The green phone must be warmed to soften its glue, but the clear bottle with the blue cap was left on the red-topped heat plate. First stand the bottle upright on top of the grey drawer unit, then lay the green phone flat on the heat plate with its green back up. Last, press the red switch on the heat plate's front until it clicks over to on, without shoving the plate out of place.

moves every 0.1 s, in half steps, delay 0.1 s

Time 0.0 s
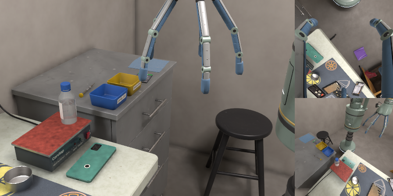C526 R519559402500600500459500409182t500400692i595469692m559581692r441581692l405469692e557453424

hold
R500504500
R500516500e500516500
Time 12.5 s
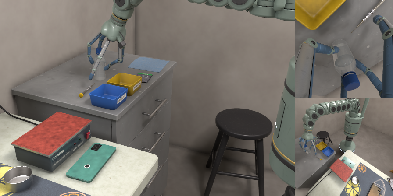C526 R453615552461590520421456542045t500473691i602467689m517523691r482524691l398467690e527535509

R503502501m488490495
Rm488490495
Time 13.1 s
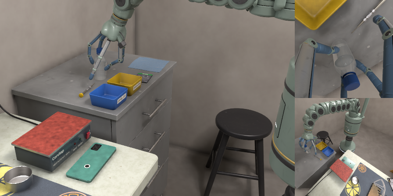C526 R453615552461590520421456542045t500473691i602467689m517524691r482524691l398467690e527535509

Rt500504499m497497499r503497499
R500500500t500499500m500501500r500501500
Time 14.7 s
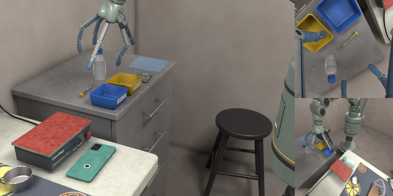C526 R459594518470594515415467541135t500427691i638455666m543559691r456560692l363455666e530505489

R504506392494496489500t500488501i504499496m508511500r493510500
R504506392494496489500t500490500m504506500
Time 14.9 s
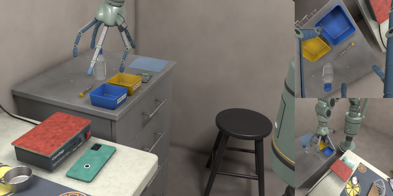C526 R460594506474596514413471540158t500415691i634456670m550569692r449570692l362455665e529503483

R506508391494496487500t500496500
R507510391494496487500t500500499i505498495
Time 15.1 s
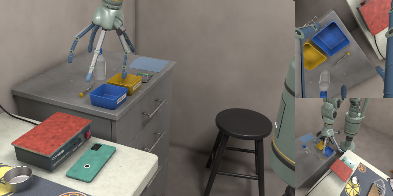C526 R461595498476596512412473540170t500409692i634456669m554574691r446574691l362455665e528503476

R506514393494496489500
R509522395494496489500
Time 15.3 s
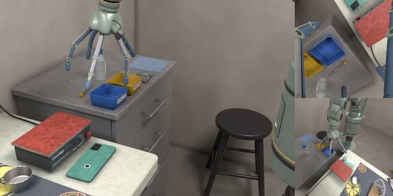C526 R462596483481598510410479539173t500407692i635456668m554575692r446575692l362455665e526504470

R509530396494496489500i503499497
R506536400494496489500
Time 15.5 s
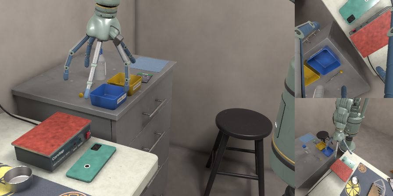C526 R463598472485599508409483538172t500408691i637456667m554575692r446575692l362455665e525506463

R507546401493498490500
R508554407494498489500
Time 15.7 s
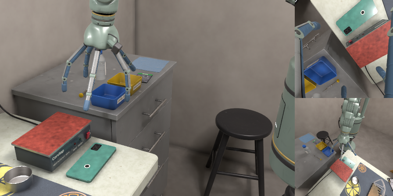C526 R464602461489599506408487537172t500408691i637455667m554575692r446575692l362455665e523509457

R507558410494496489500
R508562412494496489500
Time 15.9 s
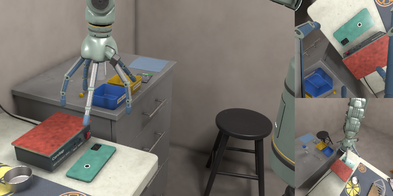C526 R465607451493600504407492537172t500408691i637455667m554575692r446575692l362455665e521515452

R506558427495496491500
R505548444496498493500
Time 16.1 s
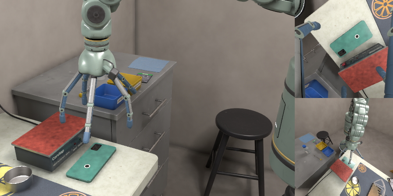C526 R466614441497600502407496535172t500408691i637455667m554575692r446575692l362455665e519523447

R502526468
hold
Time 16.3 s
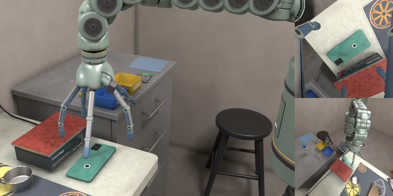C526 R467619435500600501406499535172t500408691i637455667m554575692r446575692l362455665e517531444

R502500499
hold
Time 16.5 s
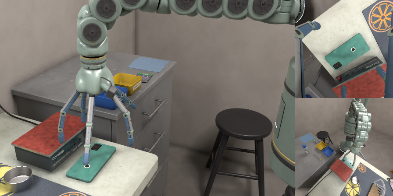C526 R467620433500600501406500535172t500408691i637455667m554575692r446575692l362455665e517532443

hold
hold
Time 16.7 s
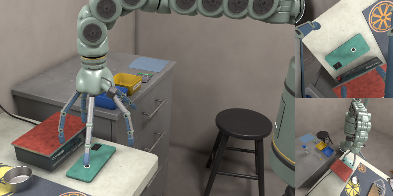C526 R467620433500600500406500535172t500408691i637455667m554575692r446575692l362455665e517532443

hold
R499498503
R497498503
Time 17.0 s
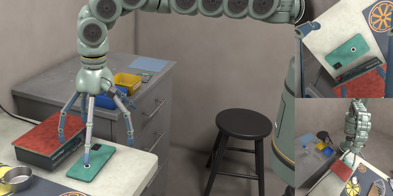C526 R467620433500600500406500535172t500408691i637455667m554575692r446575692l362455665e517532443

hold
hold
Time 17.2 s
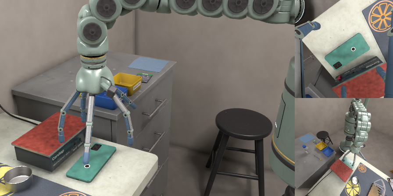C526 R467620434500600500406500535172t500408691i637455667m554575692r446575692l362455665e517532443

hold
R503524503
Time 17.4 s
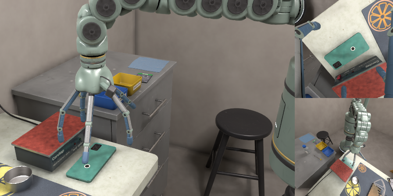C526 R467620434500600500406500535172t500408691i637455667m554575692r446575692l362455665e517532443

R504550505
R502574506
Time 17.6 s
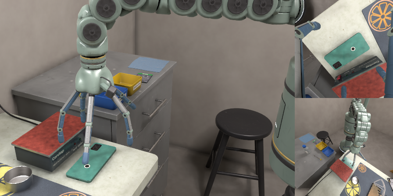C526 R467620434500600500406500535172t500408691i637455667m554575692r446575692l362455665e517533443

R499582503
R500574500
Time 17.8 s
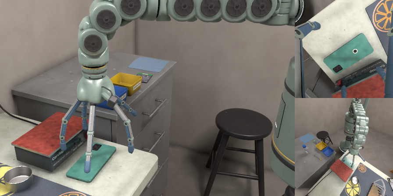C526 R467629435500600500406500535172t500408691i637455667m554575692r446575692l362455665e516537444

R498554501
R498538501
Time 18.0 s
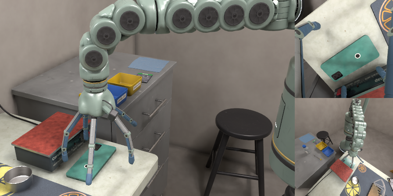C526 R467637435501600500406500535172t500408691i637455667m554575692r446575692l362455665e516544444

R501528497
R514514491
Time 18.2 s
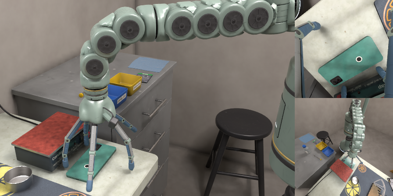C526 R467642435500600500406500535172t500408691i637455667m554575692r446575692l362455665e516548444

R532504488
R540498487
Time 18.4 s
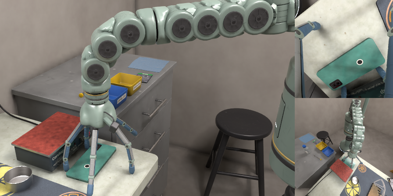C526 R468644434500600500406500535172t500408691i637455667m554575691r446575692l362455665e516547443

R538498488
R525500492
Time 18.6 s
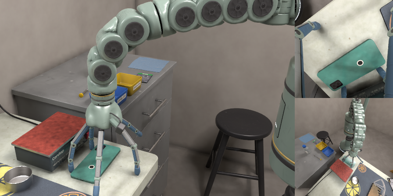C526 R472643433499600500406499535173t500408691i637455667m555575691r445575691l362455665e518540442

R504496499
R489496504
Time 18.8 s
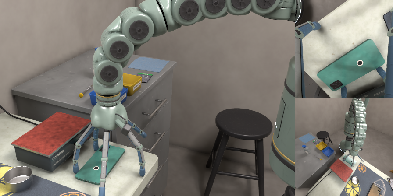C526 R475643432499600500406499535173t500408691i637455667m555575691r445575691l362455665e519537441

R479496507t500501500i501500499
R480496509t500506500m496495500r504495500
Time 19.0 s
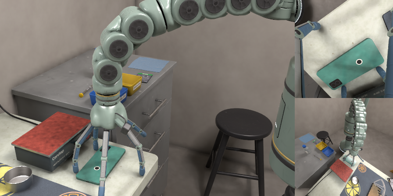C526 R474643432500600500406500535173t500408691i637455667m554575692r445575691l362455665e518538442

R483498507t500512500m493491500r507491500
R489500504m493491500r507491500
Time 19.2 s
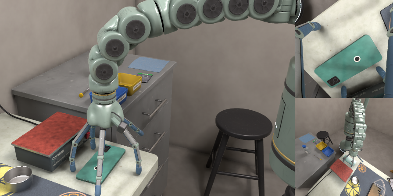C526 R472643433500600500406500535169t500410691i636456668m553574692r446574692l362455665e517540443

R489502504t500507500i503499497m493491500r507491500
R487500504t500504500m493491500r507491500
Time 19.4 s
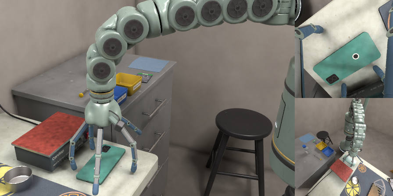C526 R471642433500600500406500535151t500419691i635456669m548566692r452566692l362455665e517542443

R487500504t500504500m493491500r507491500
R490500503t500506500m493491500r507491500
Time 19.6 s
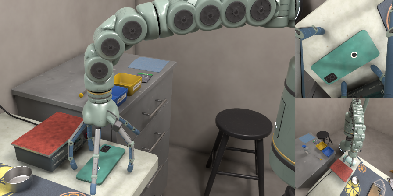C526 R469642434500600500406500535140t500422691i635456669m544561692r456561692l362455665e516544443

Rt500508500m493490500r507490500
Rt500509500m493491500r507490500
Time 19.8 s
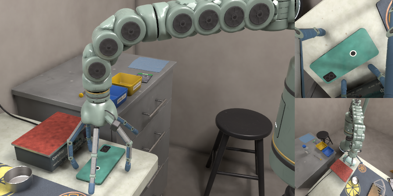C526 R468642434500600500406500535128t500425691i635456669m540555692r460555692l362455665e516546444

Rt500509500m497496500r503496500
Rt500509500m498497500r502497500
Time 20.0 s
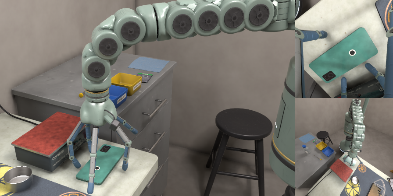C526 R468642434500600500406500535114t500431691i635456669m535549692r465549692l362455665e516546444

Rt500509500
Rt500499500m498497500r502497500
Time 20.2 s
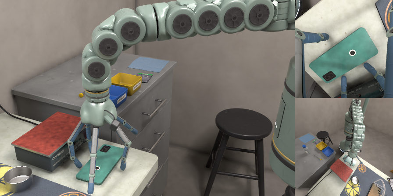C526 R468642434500600500406500535108t500436691i635456669m534547692r466547692l362455665e516546444

Rt500504500i501500499m494492499r506492499l505502504
Rt500502500i503499497m500499500r500499500l500500499
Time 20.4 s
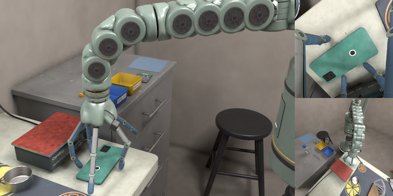C526 R468642434500600500406500535102t500441691i635456669m533546692r467546692l362455665e516546444

Rt500506500i503499497m498498500r502498500l499500500
Rt500501500i505498495m503504500r497504500l497499497
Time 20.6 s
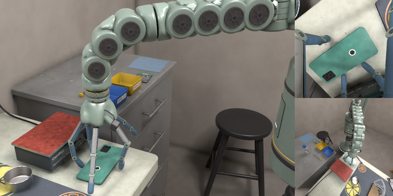C526 R468642434500600500406500535095t500442691i634456670m530542691r470542691l365456668e516546444

R502502499
hold
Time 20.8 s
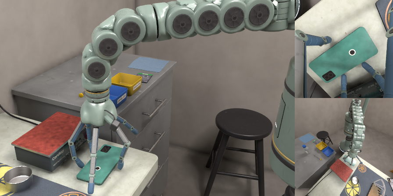C526 R468642434500600500406500535096t500444691i635456669m531543691r469543691l362455666e516546444

hold
hold
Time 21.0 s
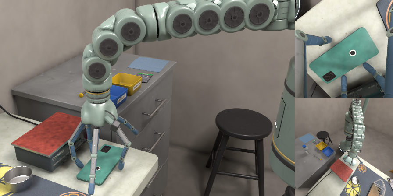C526 R469643434500600500406500535100t500444691i636456668m533545691r467545691l362455665e516545444

R496504499t500503500i502499497m498497500r502497500
R492506502i502499498m498498500r502498500l500500501
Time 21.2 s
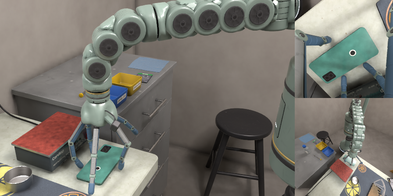C526 R468643434500600500406500535100t500444691i636456668m533546691r467546691l362455665e516545444

R494510502t500511499i500500499m494492500r506492500l502501502
R498506501t500503500i504499496m498498500r502498500l500500501
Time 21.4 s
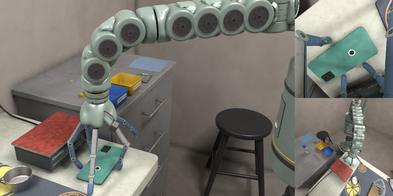C526 R468644434500600500406500535096t500446691i634456670m532544691r468544691l361455665e516548444

R500506500t500507500i503499497m496495500r504495500l502501502
Rt500511499i500500499m493490499r507490499l508503507
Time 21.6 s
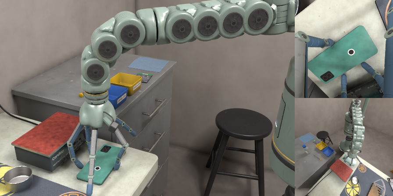C526 R467644434499600500406499535089t500451691i632457671m530542691r470541691l363456667e516548444

Rt500519497i496501503m489485498r511485498
Rt500520496i493502506m489485497r511485497l509503507
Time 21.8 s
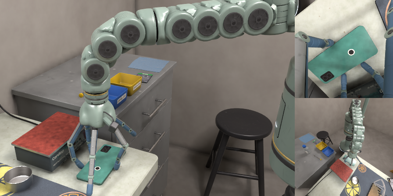C526 R467644434500600500406499535083t500453691i632457672m528539691r472539691l365456668e516549444

Rt500524495i495502504m488484497r512484497l509503507
Rt500525495i497501502l509503507
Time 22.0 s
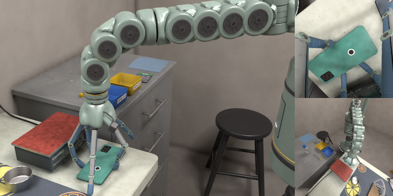C526 R467644434500600500406499535080t500453691i624460678m527537691r473537691l371458674e516549444

Rt500524495i496501503l510503506
Ri496501503l510503506
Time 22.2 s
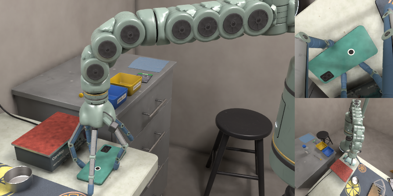C526 R467644434500600500406500535079t500453691i622460679m526536690r474536690l377460678e516549444

Ri496501503m490485497r510485497l510503506
R501498502i499500501m490485497r510485497l510503505
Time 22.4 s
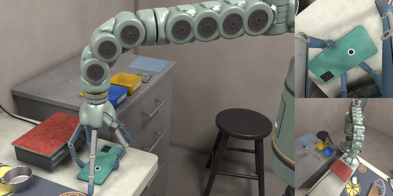C526 R467644434500600500406500535079t500453691i621461680m526536690r474536690l383462681e516549444

R501482502m490485497r510485497l509503505
R501458502
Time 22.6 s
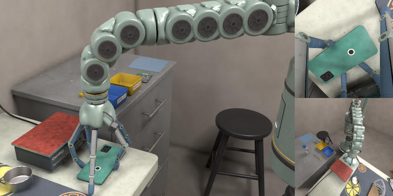C526 R467644434500600500406500535079t500453691i618462682m526536690r474536691l390464686e516549444

R500432500m490485497r509485497l504501502
R502418499m491484497r509485497
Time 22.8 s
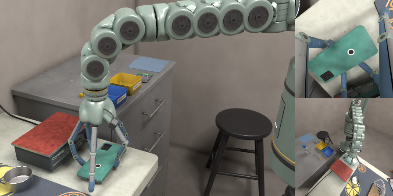C526 R467640435500600500406499535078t500453691i617462683m526536691r474536691l395466688e516545444

R500414500m491484497r509484497
R490418503501500502500m491484497r509484497
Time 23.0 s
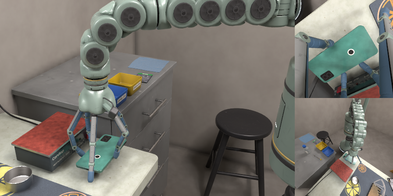C526 R467632435499600500406499535078t500453691i617462683m526536691r474536691l397467689e516537444

R476430510502502506500m491484497r509484497
R460450519506502513500m492484497r508484497
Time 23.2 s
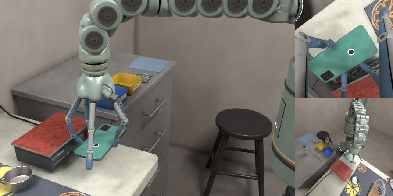C526 R466623435498600500406498535078t500453691i617462683m526536691r474536691l397467689e517532444

R441480525509504522500m492484497r508484497
R429500529510506526500m492484497r508484497
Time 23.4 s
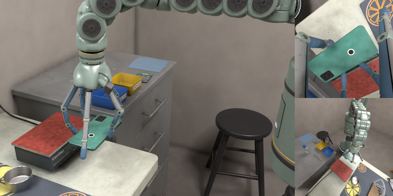C526 R462617437494600502407494535078t500453691i617462683m526536691r474536691l397467689e517531445

R428510531511506528500m492484497r508484497
R432514532512506526500m492484497r508484497
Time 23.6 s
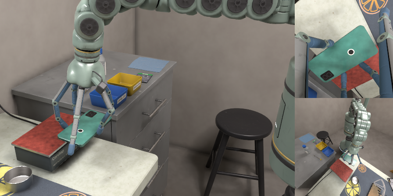C526 R455617440485599506408484537078t500453691i617462683m526536691r474536691l397467689e517532444

R438510528510504526500m492483497r508484497
R454508519508502518500m493483497r507483497
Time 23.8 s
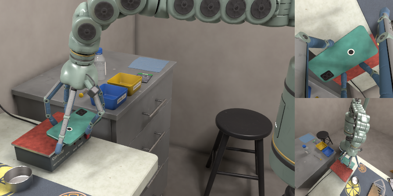C526 R447618444477597510411475538078t500453691i617462683m526536691r474536691l397467689e516536444

Rm493483497r507483497
R492500500501500504500m493483497r507483497
